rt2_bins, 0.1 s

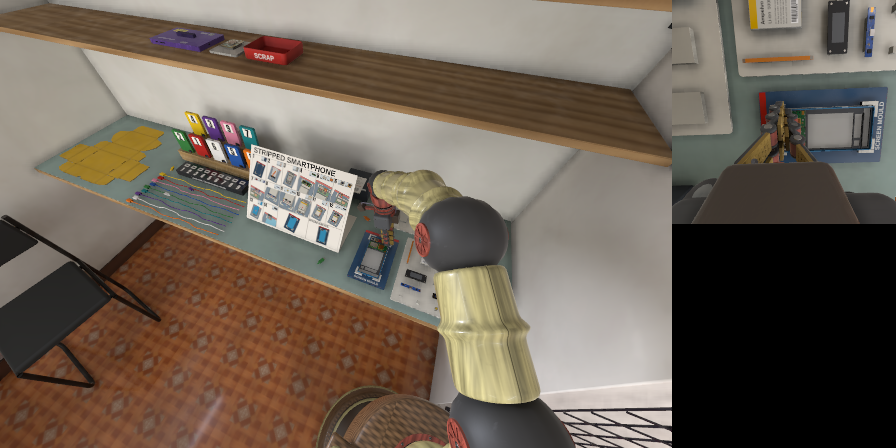R 581 333 838, 4 -22 -98, -99 -15 0, 0. Camera 42 235 1613, 52 31 -79, 52 -86 0

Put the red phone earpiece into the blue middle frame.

0 128 128 128 128 128 128 255
